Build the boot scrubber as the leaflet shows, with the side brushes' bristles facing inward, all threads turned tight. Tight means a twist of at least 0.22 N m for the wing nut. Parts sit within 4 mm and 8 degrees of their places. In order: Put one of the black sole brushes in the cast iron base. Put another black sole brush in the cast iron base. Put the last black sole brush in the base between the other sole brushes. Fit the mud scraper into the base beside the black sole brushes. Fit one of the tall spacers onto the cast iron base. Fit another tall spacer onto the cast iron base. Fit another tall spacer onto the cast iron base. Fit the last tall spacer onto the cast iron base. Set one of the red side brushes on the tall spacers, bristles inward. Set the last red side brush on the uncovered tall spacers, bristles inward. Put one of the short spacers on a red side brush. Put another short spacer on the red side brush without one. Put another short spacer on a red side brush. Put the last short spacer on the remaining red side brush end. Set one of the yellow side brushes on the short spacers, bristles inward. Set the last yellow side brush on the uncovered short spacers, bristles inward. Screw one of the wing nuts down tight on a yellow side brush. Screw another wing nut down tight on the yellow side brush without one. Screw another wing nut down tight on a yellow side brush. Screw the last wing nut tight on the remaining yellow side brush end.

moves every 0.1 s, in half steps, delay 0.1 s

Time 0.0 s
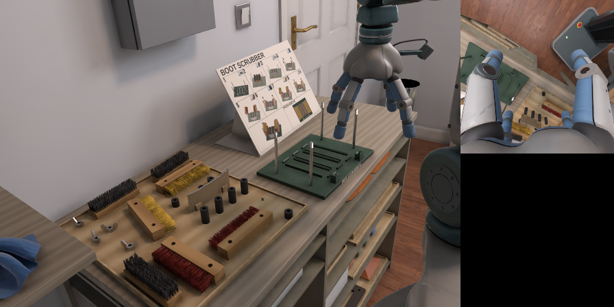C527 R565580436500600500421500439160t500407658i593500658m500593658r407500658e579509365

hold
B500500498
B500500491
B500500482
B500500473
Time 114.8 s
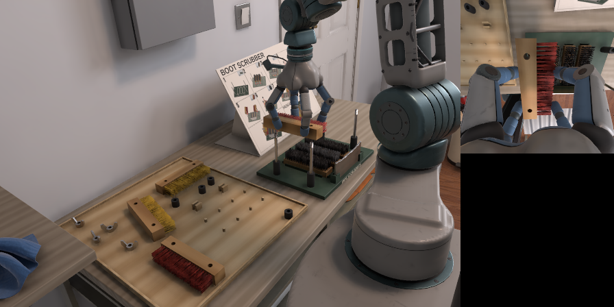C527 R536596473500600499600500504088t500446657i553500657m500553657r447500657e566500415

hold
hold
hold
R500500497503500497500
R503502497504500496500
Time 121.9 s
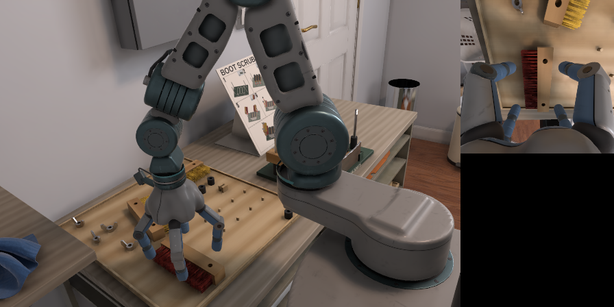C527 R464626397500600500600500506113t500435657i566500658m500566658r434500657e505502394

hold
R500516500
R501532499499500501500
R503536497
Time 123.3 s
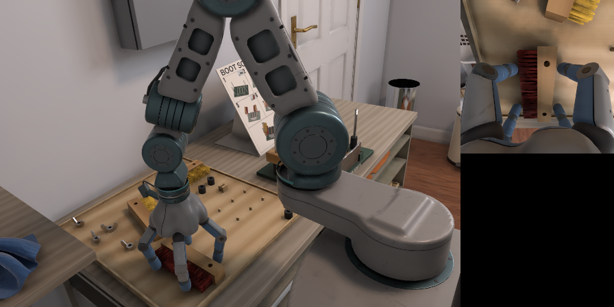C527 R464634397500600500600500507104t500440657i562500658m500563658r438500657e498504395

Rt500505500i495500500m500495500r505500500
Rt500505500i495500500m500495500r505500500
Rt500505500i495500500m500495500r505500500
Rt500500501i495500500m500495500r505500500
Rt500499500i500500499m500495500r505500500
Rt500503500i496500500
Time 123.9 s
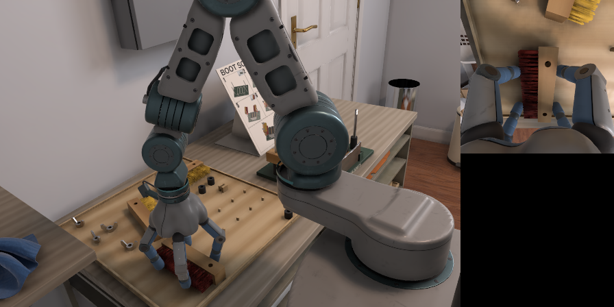C527 R464634397500600500600500507092t500445657i557500658m500557658r444500657e498504395

Rt500510498i488500498m500488498r512500498
Rt500516497i478500496m500480496r520500496
R500490500t500516497i476500496m500477496r523500496
R500472500m500478496r522500496
R503448503
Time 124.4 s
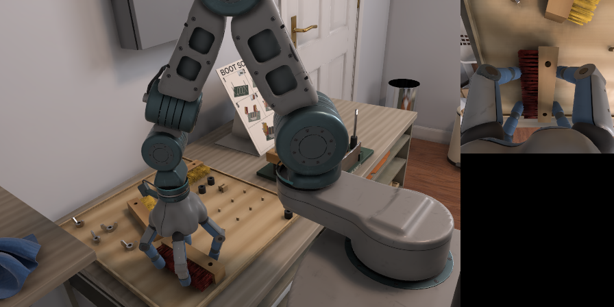C527 R464632397500600500600500507087t500448657i554500657m500554657r447500657e499504394

R507422507
R520412522
R537418542
R554438561
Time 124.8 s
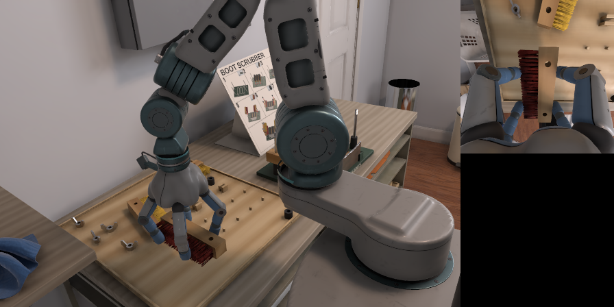C527 R466619399499600500600501506087t500448657i554500657m500554657r447500657e515499394

R565460573
R572474578500502497500
R573478579
R572478581
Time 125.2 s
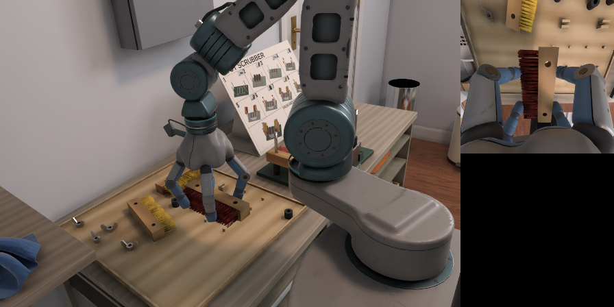C527 R481608415499600500600501506087t500448657i554500657m500554657r447500657e534499397

R572480581e557502513
R572480581e550500511
R572478581e542500508
R573478579
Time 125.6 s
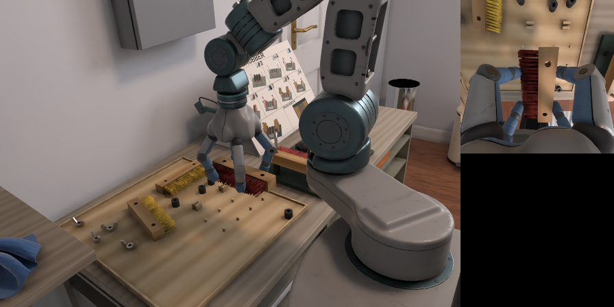C527 R496604432500600500600500506087t500448657i554500657m500554657r447500657e546499399

R573480579
R572480581
R570480579
R570480579
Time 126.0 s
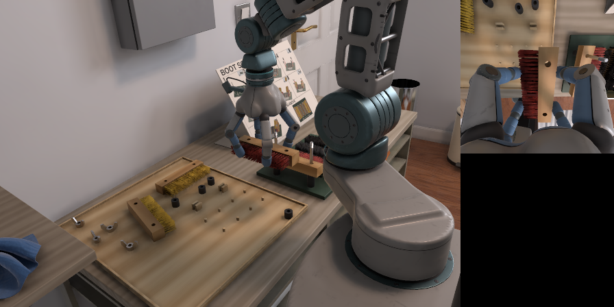C527 R512599449500600499600500506087t500448657i554500657m500554657r447500657e552499401

R573478579
R572478581
R572480581e519502539
R572480581
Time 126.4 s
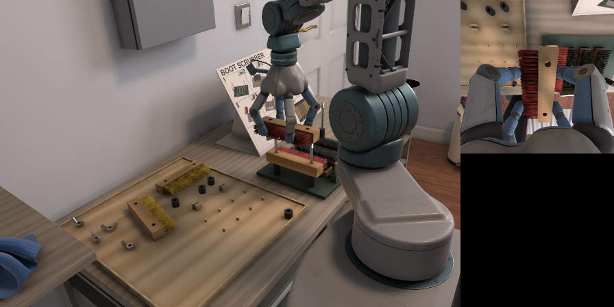C527 R527595466500600499600500506087t500448657i554500657m500554657r447500657e555499407

R573480579
R572480578
R570480579
R572478581
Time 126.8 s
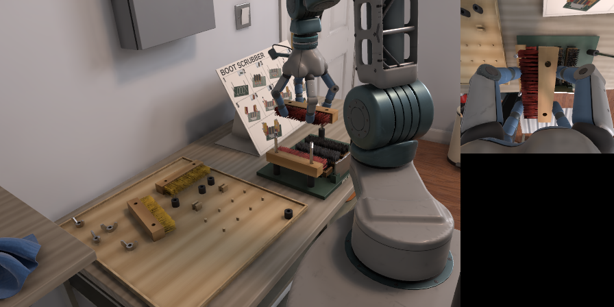C527 R542591483500600499600500506087t500448657i554500657m500554657r447500657e558500417

R572478581501502499500
R570480579
R572480578
R571490576
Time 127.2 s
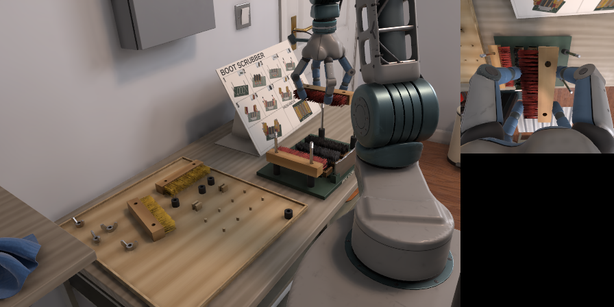C527 R557586500500600499600500505087t500448657i554500657m500554657r447500657e562504429

R566510575
R552534558
R531554534i478499496m501478496r521499496
R512554513e514516519
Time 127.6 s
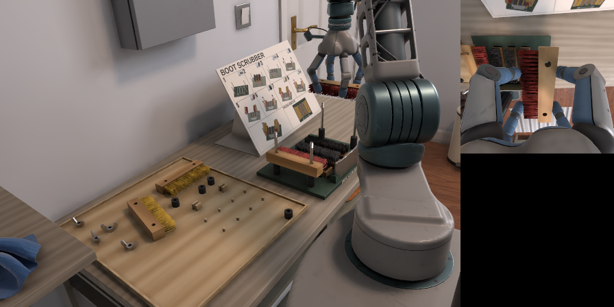C527 R570590514500600499600500505087t500448657i554500657m500554657r447500657e566511443

R501542504e511508509
R500526500i478499496m501478496r521499496e504502502
R496510498501500501500i478499496m501478496r521499496
R499500499i478499496m501478496r521499496
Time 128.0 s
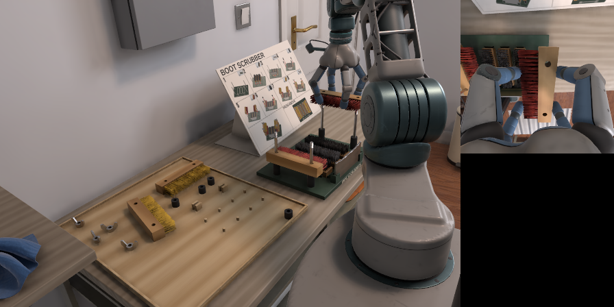C527 R571598515500600500600500505087t500448657i554500657m500554657r447500657e568514446

Ri478499496m501478496r521499496
Ri478499496m501478496r521499496
R497500500i478499496m501478496r521499496
R499506499501500499500i478499496m501478496r521499496
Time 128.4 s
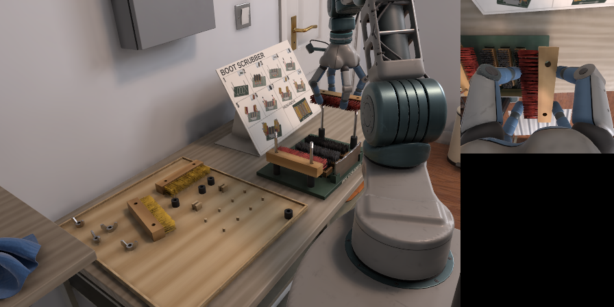C527 R571598515500600500600500505087t500448657i554500657m500554657r447500657e569514446

R499512499503500497500i478499496m501478496r521499496
R499516499i478499496m502478496r521499496
R499514499i478499496m502478496r521499496
Ri478499496m502478496r521499496
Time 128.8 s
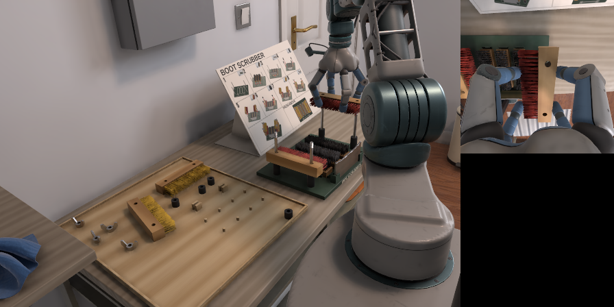C527 R571600515501600501600499505087t500448657i554500657m500554657r447500657e568513445

R500502500i478499496m502478496r521499496
Ri478499496m502478496r521499496
Ri478499496m502478496r521499496
Ri478499496m502478496r521499496
R500508500i478499496m502478496r521499496
R499526499i478499496m502478496r521499496
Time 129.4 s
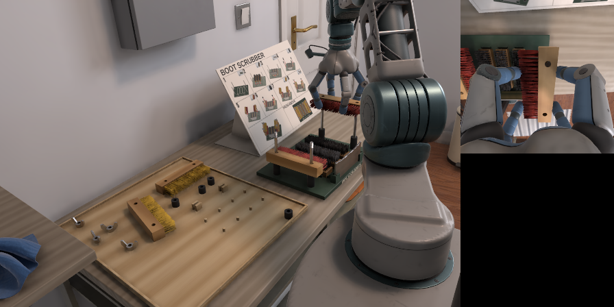C527 R571602515501600501600499505087t500448657i554500657m500554657r447500657e568514446

R499548499i478499496m502478496r521499496
R500566500i478499496m502478496r521499496
R500570500i478499496m502478496r521499496
R500562500i478498496m502478496r521498496
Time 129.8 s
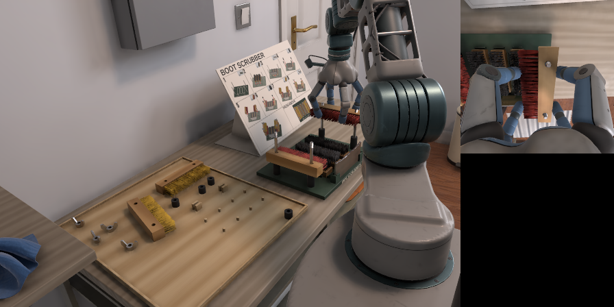C527 R570609515501600501600499505087t500448657i554500657m500554657r447500657e568516448

R499546499501498499500i478498496m502478496r521498496
R500530500i478498496m502478496r521498496
R500516500i478498496m502478496r521498496
Ri478498496m502478496r521498496
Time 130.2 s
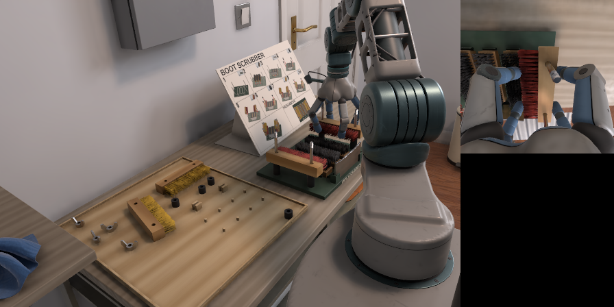C527 R570622515501600501600498506087t500448657i554500657m500554657r447500657e568519452

Ri478498496m502478496r521498496
R500500500i478498496m502478496r521498496
Ri478498496m502478496r521498496
Rt500510498i483499497m502483497r516499497
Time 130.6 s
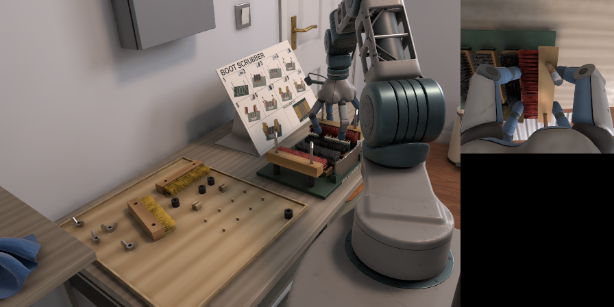C527 R571622515501600501600498506087t500448657i554500657m500554657r447500657e568520452

Rt500504499i494500499m501494499r505500499
Rt500499500i501500500m500501500r499500500
Rt500497500i503500500m500503500r497500500
Rt500495500i505500500m500505500r495500500
Rt500490500i509500500m500509500r491500500
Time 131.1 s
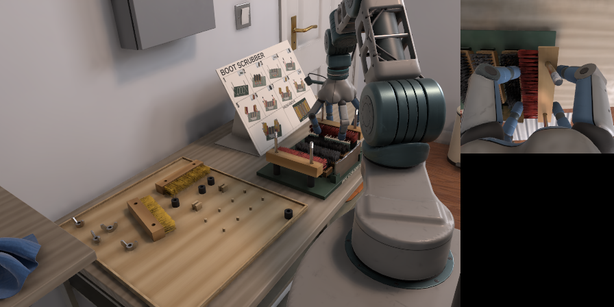C527 R571622515502600501600498506092t500445657i557500657m500556657r445500657e568520452

Rt500491500i508500500m500508500r491500500
Rt500495500i503500500m500504500r495500500
R499498499r499500500
R499484499t500501500m500499500
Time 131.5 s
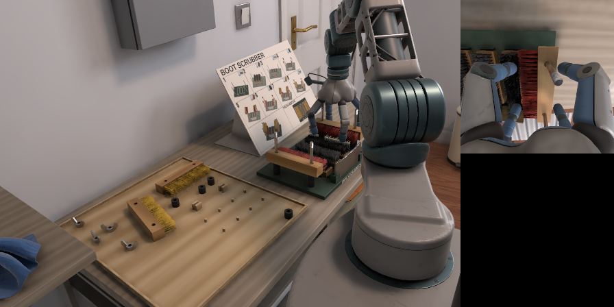C527 R571622515502600501600498506108t500436657i564500657m500563657r437500657e568520452

R500468500
R500462500t500501501
R500470500
R500484500
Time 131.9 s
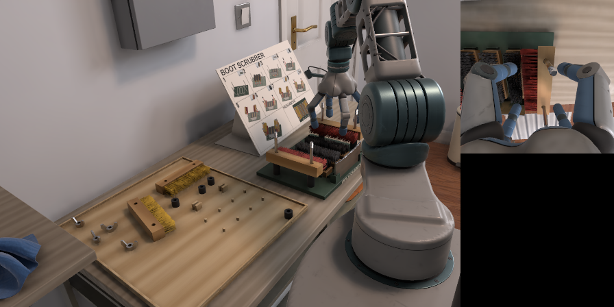C527 R570616515501600502600498506107t500437657i563500657m500563657r437500657e568518450

R500494500
hold
hold
hold
R500482500t500511500i488500500m500488500r512500500
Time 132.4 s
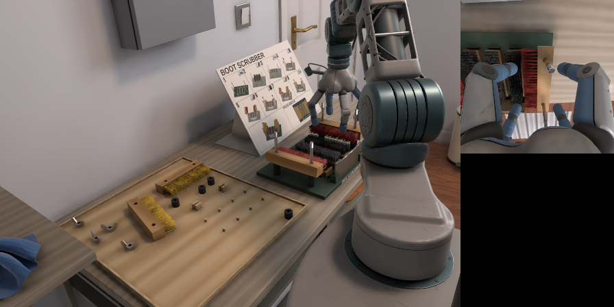C527 R571615515501600501600498506107t500437658i563500657m500563657r437500657e568517450

R500460500
R496430498t500512500i488500500m500488500r512500500
R490412495t500512500i488500500m500488500r512500500
R467412487t500512500i488500500m500488500r512500500
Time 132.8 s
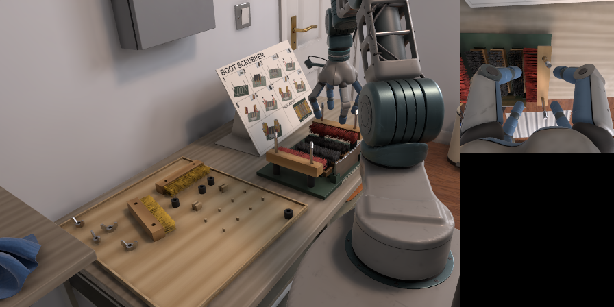C527 R570607515501600502600498506085t500448658i552500657m500552657r448500657e567514447

R442426477t500513500i488500500m500488500r512500500
R414460467497500500500t500513500i488500500m500488500r512500500e468480467
R402490462t500513500i488500500m500488500r512500500
R398508460t500512500i488500500m500488500r512500500
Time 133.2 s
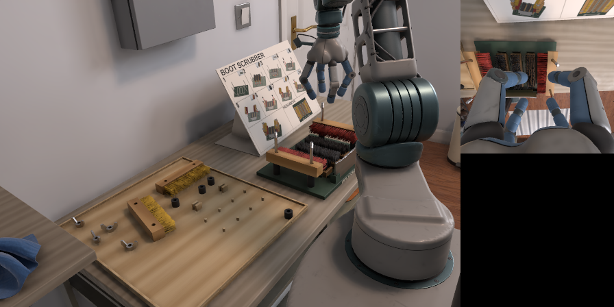C527 R559592510501600502600498506056t500464658i539500658m500539658r461500657e562509439

R395512460499500501500t500506500i489500500m500489500r511500500
R393512458t500504500i495500500m500494500r505500500
R396512459t500502499m500499499r501500499
R396512459i498500500m500498500r502500500
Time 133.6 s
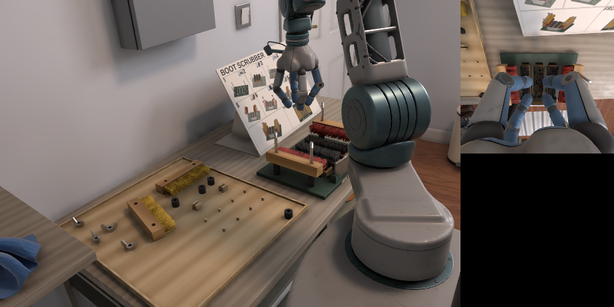C527 R537594502501600501600499506033t500474658i527500658m500526658r473500657e552506435

R396512459
R398512460499500501500
R398512460t500499500
R395512460
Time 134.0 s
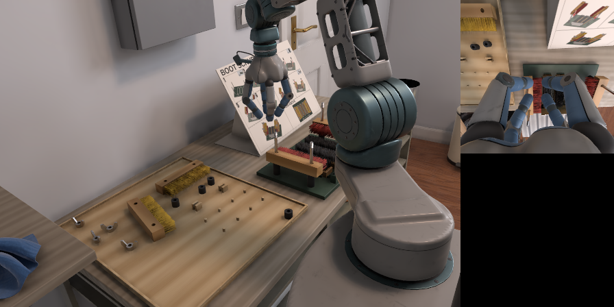C527 R518596494501600501600499505030t500476657i525500658m500525658r475500657e542505431

R396514459e453506496
R398514460
R400518460500500503500
R403532463
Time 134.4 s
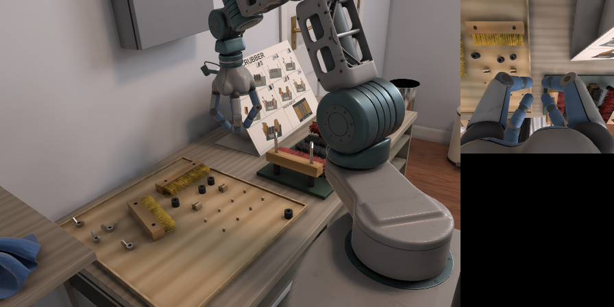C527 R493600484501600500600499505030t500475657i525500658m500524658r475500657e531506430

R417552467
R445572480
R469584490
R488584495
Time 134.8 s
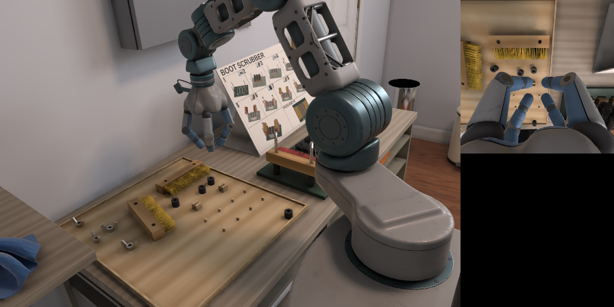C527 R476610477500600500600500505030t500475657i525500658m500524658r475500657e519510431

R499574499
R503554500
R503536500
R501518501
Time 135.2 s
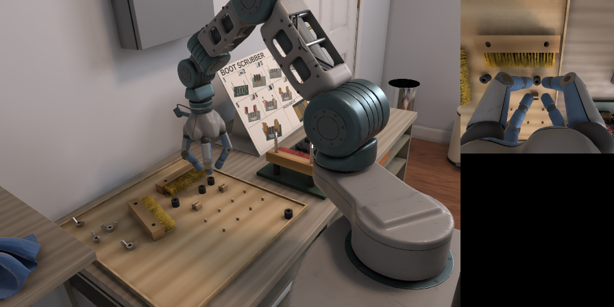C527 R474625477500600500600500505030t500475657i525500658m500524658r475500657e513516436

hold
hold
hold
hold
R500516497
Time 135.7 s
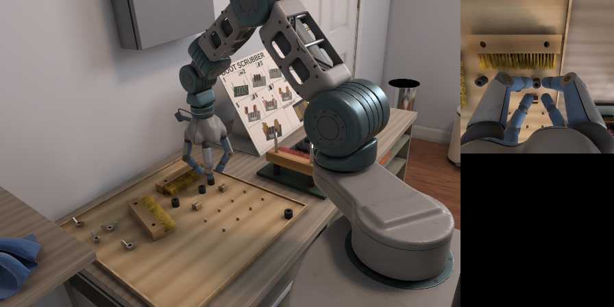C527 R474628477500600500600500505030t500475657i525500658m500524658r475500657e513516437

R502532496
R502538496
R500532497
R500518500
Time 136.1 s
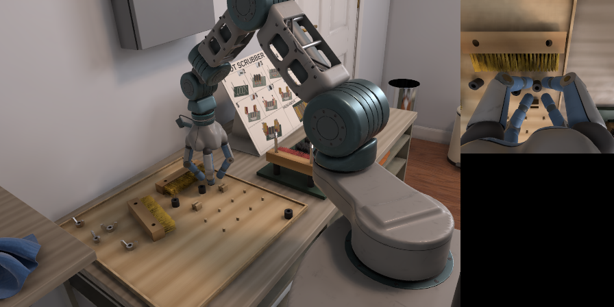C527 R475633476500600500600500505030t500475657i525500658m500524658r475500657e511519438

hold
hold
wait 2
Rt500504500i495500500m500495500r505500500
hold
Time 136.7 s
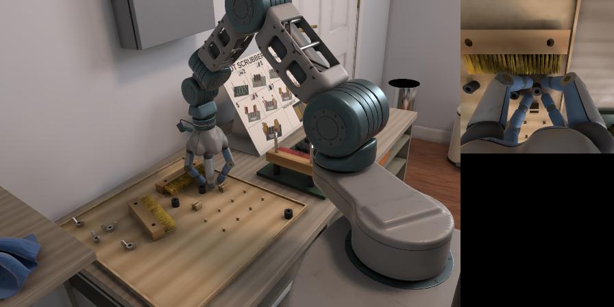C527 R475635476500600500600500505030t500475657i525500658m500524658r475500657e510520439

Rt500504500i495500500m500495500r505500500
Rt500504500i495500500m500494500r505500500
Rt500504500i495500500m500495500r505500500
Rt500504500i495500500m500494500r505500500
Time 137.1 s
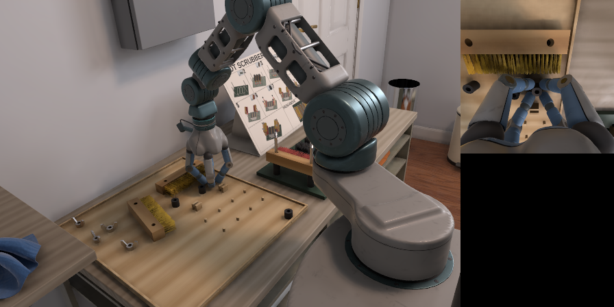C527 R475635476500600500600500505019t500480657i519500658m500518658r481500658e510520439

Rt500501499i496500498m500496498r504500498
Rt500506497i489500494m500489494r510500494
Rt500510494i483500490m500483490r517500490
Rt500511494i482500490m500482490r518500490
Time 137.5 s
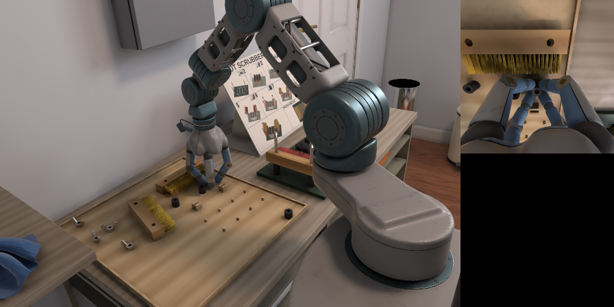C527 R475635476500600500600500505016t500481657i517500657m500516657r483500657e510520439

R500490500
R500472500m500484491
R510450505
R525430513
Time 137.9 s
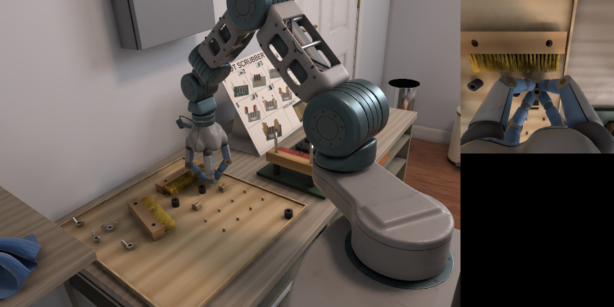C527 R475631476500600500600500506014t500482656i516500657m500515657r483500657e511518438

R547428525499502499500e554472492
R570442540
R586458549
R590470553
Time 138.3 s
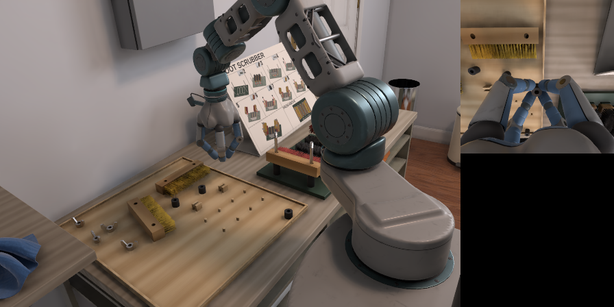C527 R486618483500600500600500505014t500482656i516500657m500515657r483500657e521512436

R592474552
R595474555
R593476554
R592476552
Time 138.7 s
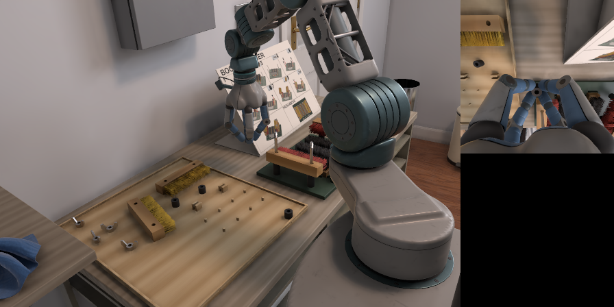C527 R506612494500600500600500505014t500482656i516500657m500515657r483500657e533511439

R593476554
R593474554500500500500
R595476552
R593476554
